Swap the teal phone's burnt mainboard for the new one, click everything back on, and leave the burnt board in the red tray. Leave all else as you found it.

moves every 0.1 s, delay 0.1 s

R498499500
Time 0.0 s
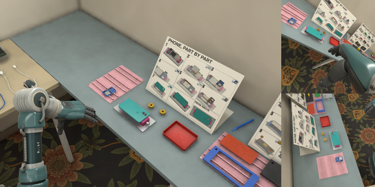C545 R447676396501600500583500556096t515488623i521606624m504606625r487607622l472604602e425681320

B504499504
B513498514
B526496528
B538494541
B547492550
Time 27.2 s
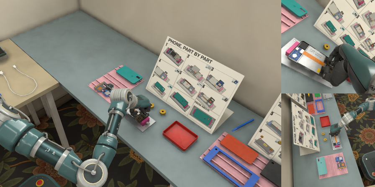C545 R502728455503600501572497570006t518532606i518562607m506544575r490540566l479539560e461695358

R498511500
R498509500
hold
R499501500
hold
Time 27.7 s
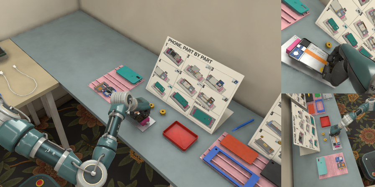C545 R502732455503600501572497570006t518532606i518562607m506544575r490540566l479539560e460696358

hold
Rt500505500i500496500
hold
Ri501495500
Rt500497500i501495500
Rt500499499i500499499
Rt500502498i500497498m500500498r500500498l500500498
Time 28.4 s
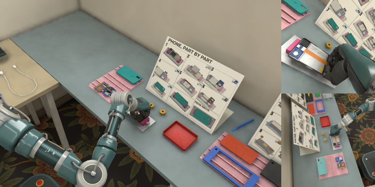C545 R502732455503600501572497570001t518535607i519559608m506544575r490540566l479539560e461696358

R498500500t501505497i501496497m500500497r500500497l501500497
Rm500500497r500500497
Rt500505498i501494497m500500497r500500497l501501497
Rt500505498m500500497r500500497
Rm500500497r500500497l500500498
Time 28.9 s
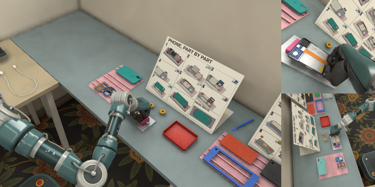C545 R502732455503600501572497570001t518535606i519558608m506544571r490540563l479539556e461696358

Rm500500497r500500497l500500498
hold
Rm500500497r500501497l500501498
hold
R499497500m500500497l500501498
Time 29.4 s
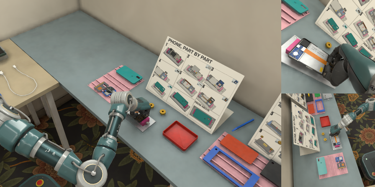C545 R502732455503600501572497570001t517535606i518558608m506544566r490540558l479540553e461696358

R499494500m500501498r499501499
R499490500500500500500
R499486499
R499487500m500500499r500502499l500501499
R499491500
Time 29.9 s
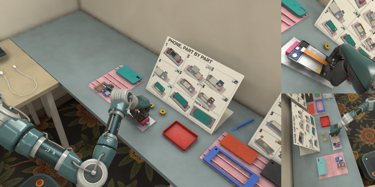C545 R502728455503600501572497570002t517534606i518558608m506545563r490542556l478541551e461696358

hold
R499498500
hold
R498499500
hold
R496499498
R492499493
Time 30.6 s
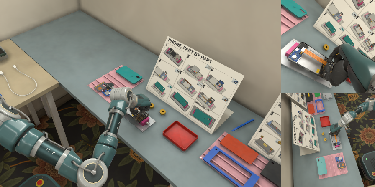C545 R502727455503600501572497570002t517534606i518558608m506545563r490543556l478542550e461695359

R487500488
R481502482500500501500
R476505477
R471509473500501501500
R471515473
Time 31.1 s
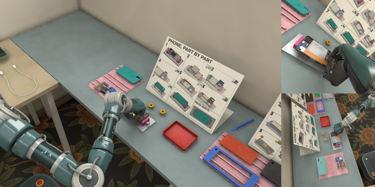C545 R495728448502600501572498570002t517534606i518558608m506545563r490543556l478542550e459689349

R476520478499500502500
R484522486
R492522494
R497517498
R499511500
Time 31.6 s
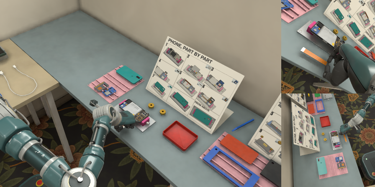C545 R485738439501600500572499569002t517534606i518558608m506545563r490543556l478542550e456679340

R499504500
hold
hold
hold
Rt500503499i500497499
Rt499500500i500499500
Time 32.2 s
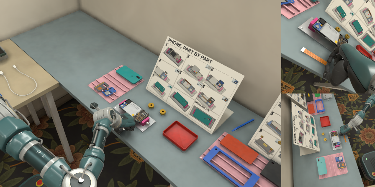C545 R485741439500600500572500569002t517534606i518558608m506545563r490543556l478542550e456680340

Rt500499500i500501500
Rt500498500i500502500
Rt501497500i500503500
Rt500496500i499505500m500499505r500498504l500498504
Rm500498507r500499504l501497504
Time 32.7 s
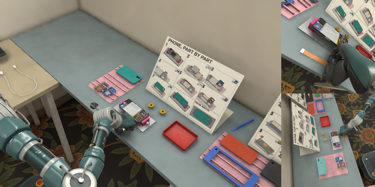C545 R485741439500600500572500569005t518532606i518561608m506545563r490543556l478542551e456680340

Rm500499508r500498506l500499504
R499498500m500500506r500500504l500500502
R499496500m500501504r500500503l500500502
R499489500m500500502r500500502
R499482501m500500501r500500502l501500502
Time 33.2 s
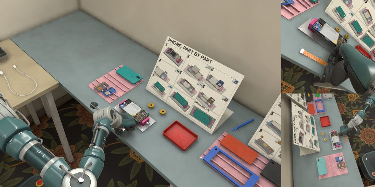C545 R485740439500600500572500569009t517530606i518564608m506543573r490541563l478540556e456680340

R505477504m500500501r500500502
R515475511l500500502
R527477518r500499501
R535483524500500499500r500499501l500500501
R536489525
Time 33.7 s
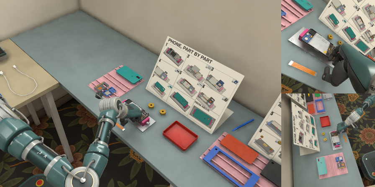C545 R493728444500600500572500569009t517530606i518564608m506543574r490541566l478540559e458684344

R533493523
R527497518l501499501
R520500513500500499500
R512503508
R505503504500500499500
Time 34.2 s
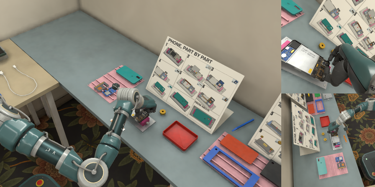C545 R508727454500600500572500570009t517530606i518564608m506543574r490540566l479539560e462695359

R500502501
hold
hold
hold
R499505500
R498510500
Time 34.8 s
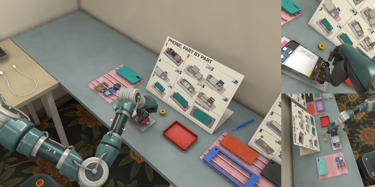C545 R509728454501600500572499570009t517530606i518564608m506543574r490540566l479539560e462696361

R498512500
R498509500
hold
hold
Rt500502500i500497500
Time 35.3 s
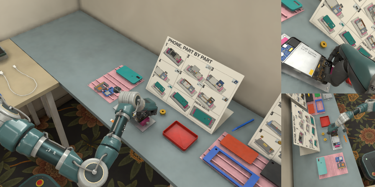C545 R509732454501600500572499569009t517530606i518564608m506543574r490540566l479539560e461697360

Rt501505500i501495500
Ri501495500
Rt500503500i500495500
Ri501495500
Rt500498500i500498499
Rt501501498i501497497m500500498r500500498l500501498
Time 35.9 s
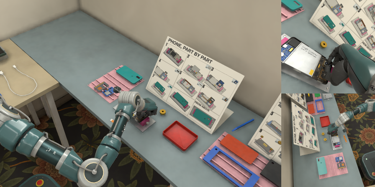C545 R509732454501600500572499569002t518534607i518558609m507543574r490540566l479539560e461697360

Rt501503497i501495496m500500497r500500497l501500497
Rt500504498m500500497r500500497l501500497
R499499500t500505498i501494498m500500497r500500497l501500497
Rm500500497r500500497
Rm500500497r500500497l500500498
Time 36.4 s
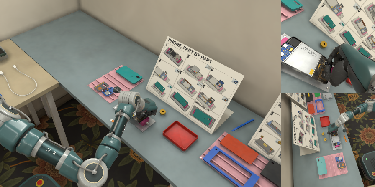C545 R509732454501600500572499570002t518533606i519558608m507543570r490540562l479539556e461697360

Rm500500497r500500497l500500498
hold
Rm500500497r500501497l500501498
hold
R499496500
R499493500m500501498r499501499l500501499
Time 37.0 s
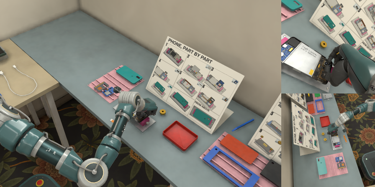C545 R509732454501600500572499569002t518533606i519558608m507543565r490540557l479540552e461697360

R498487500t500506497i501493496
R498486499
R499489500m500501499r500502499l500501499
R499494500
R499497500
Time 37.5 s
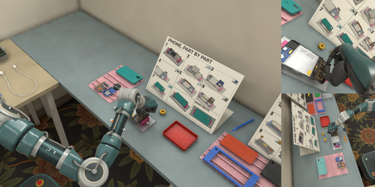C545 R509727454501600500572499570003t518533606i519558608m507545563r490542556l478541551e462696361

hold
hold
hold
R495499495
R489500488
R483500480
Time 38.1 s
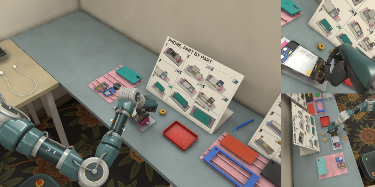C545 R508727454501600500572499569003t518533606i519558608m507545562r490543556l478542551e462695360

R479502474500501501500e493476466
R475506468501501502500
R472510464
R472516467500501502500
R477519474
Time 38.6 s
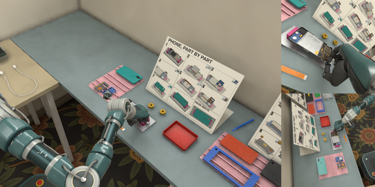C545 R498730439500600501573499569003t518533606i519558608m507545562r490543556l478542551e457680342

R486522485
R493521493501500501500
R497516498
R499508499
R499503500
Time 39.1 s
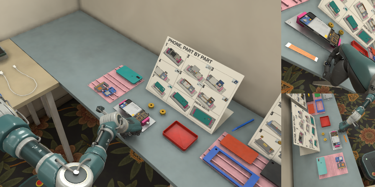C545 R492740432498600502573500568003t518533606i519558608m507545562r490543556l478542551e456668337

hold
hold
hold
Rt500503499i500496499
Rt501500500i500499500
Rt500499500i500501500
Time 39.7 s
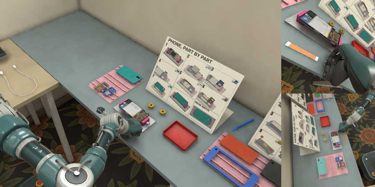C545 R492741432498600502573500568003t518533607i518558608m507545562r490543556l478542551e456668337

Rt500498500i500502499
Rt500497500i500503500
Rt499493501i499509500m500499505r500498504l500498504
Rt499494500m500498507r500499504l500499503
Rm500499508r500498507l501498506
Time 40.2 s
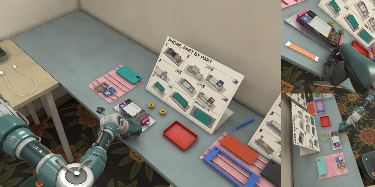C545 R492741432498600502573500568009t518529607i518562608m507545564r490542557l478541552e456668337

Rt500499499m500500506l501500503
Rm500500504r500499505l500500503
R498498500m500500503r500500502l500500502
R498495500r500500502
R499488501
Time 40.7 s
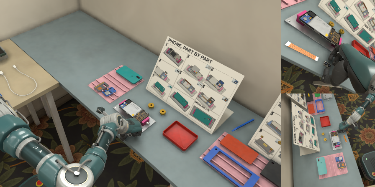C545 R492740432498600502573500568015t517525606i517568608m507543573r490540565l478540558e456668337

R500480501l500500501
R504474508500499498500
R511472518500499497500
R516477528500499498500l501499501
R520484532500499498500
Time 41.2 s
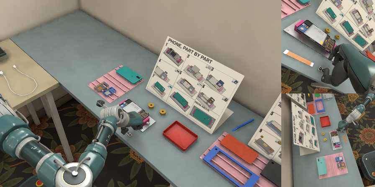C545 R494730435500600502573498569015t517525606i517568608m507544574r490540566l478540559e456670338

R517492532500499498500
R513499525500499497500
R507503515
R503504506
R500502501
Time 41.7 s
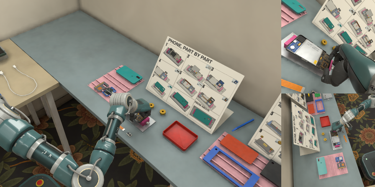C545 R502727449503600502571497570015t517525606i517568608m507544574r490540566l479539560e459692352

hold
hold
hold
R499505500
R499510500
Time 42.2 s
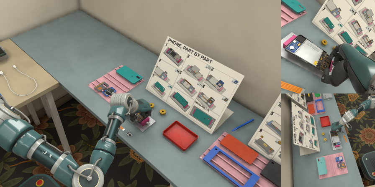C545 R503728449503600502572496570015t517525606i517568608m507544574r490540566l479539560e459693352

R499511500
R499508500
R498505500
hold
hold
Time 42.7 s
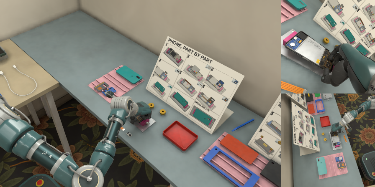C545 R503732449503600502572496570015t517525606i517568608m507544574r490540566l479539560e459694352

hold
Rt500505500i500495500
hold
Ri500495500
Rt500501500i500499500
Rt500500499i501497498r500500499l500500499
Rt500502498i501495497m500500497r500500497l500500498
Rt500504498i501494497l501500497
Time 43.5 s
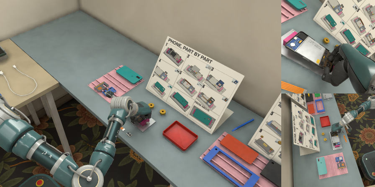C545 R503732449503600502572496570010t518529606i518564608m507544574r490540566l479539559e459694352

Rm500500497r500500497
Rt500505498i501493497m500500497r500500497l501501497
Rm500500497r500500497
Rm500500497r500500497l500500498
R499498500m500500497r500500497l500500498
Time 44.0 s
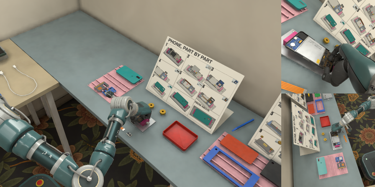C545 R503732449503600502572496570009t517529606i518564608m507544569r490540561l479540555e459694352

R499494500
R499490500m500500497r500501498l500501498
R499486500
R499487500
R499490500m500501498r499501499l500501499
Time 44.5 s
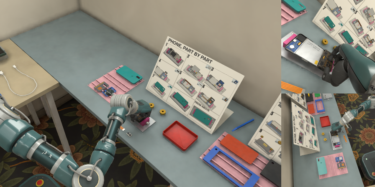C545 R503729449503600502572496570009t517529606i518564608m507544564r490541558l479540552e459693352

hold
hold
Rr500501499
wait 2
R502497498500503500500
R507495496500506500500
R514495493501509500500
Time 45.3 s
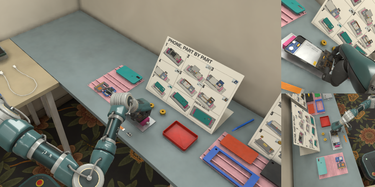C545 R503727449503600502573496569010t517529606i518564608m507545563r490542556l478541551e459693352

R519496491501511500500
R525497488500515500500
R529497486500518500500
R532499485500519500500
R532500484500520500500
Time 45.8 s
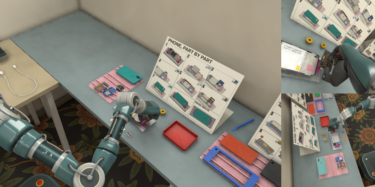C545 R514725444503600502586496550010t517529606i518564608m507545563r490542556l478541551e460693354

R532501484500520500500
R532502484501520500500
R532503484501519500500
R532505484500519500500
R531507485500520500500
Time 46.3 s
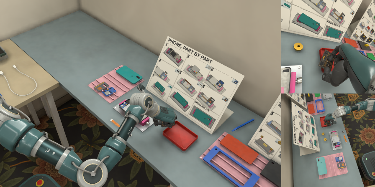C545 R532726435502600503598497517010t517529606i518564608m507545563r490542556l478541551e462696360

R530509486500520500500e505503520
R524513488500518500500
R518516491500515499500
R509520495500509499500
R502521498
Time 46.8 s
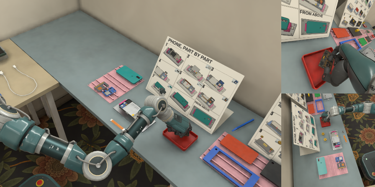C545 R546733428502600502599498485010t517529606i518564608m507545563r490542556l478541551e464698370

R498516500
R498509500
hold
hold
hold
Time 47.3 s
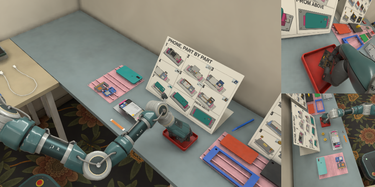C545 R547740428503600502598498482010t517529606i518564608m507545563r490542556l478541551e463701371

Rt500502499i500496499
Rt499500500i500499500
Rt500499500i500501500
Rt500498500i500502500
Rt500497500i500503500
Ri500504500m500499502r500499502l500499502
Ri499503500
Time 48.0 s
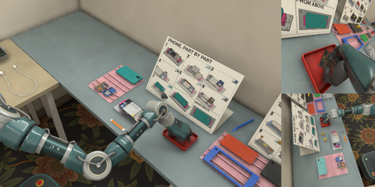C545 R547740428503600502598498482013t517527607i518566608m507545563r490542556l478541551e463701371

Rm500500502
R499498500
R499495500
R498488500m500500502r500500502l501500501
R496481502500499500500m500499505r500498503l500500503
